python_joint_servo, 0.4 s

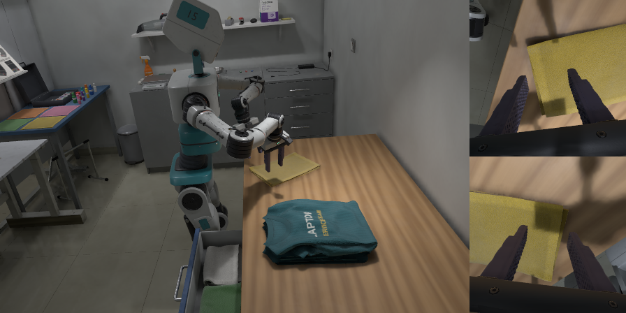R joints 73 60 -85 123 -94 74 124, 366 -178 903, -2 26 -97, -89 -44 -10, 59. L joints 77 14 -96 129 60 -87 52, 289 -26 904, 20 -18 -96, 88 46 10, 58. Torso joints 397. Base. Camera 188 -1645 1697, 0 90 -44, 99 -5 -9
right.servo_j([1.279, 1.055, -1.479, 2.141, -1.638, 1.287, 2.163])
right.gripper.move(0.059)
left.servo_j([1.352, 0.252, -1.671, 2.256, 1.047, -1.512, 0.915])
left.gripper.move(0.058)
torso.move(0.397)
base.move(0.000, 0.000, 0.000)

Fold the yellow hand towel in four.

right.servo_j([1.252, 1.009, -1.549, 2.156, -1.761, 1.254, 2.242])
right.gripper.move(0.056)
left.servo_j([1.308, 0.210, -1.729, 2.180, 1.018, -1.505, 0.907])
left.gripper.move(0.055)
torso.move(0.398)
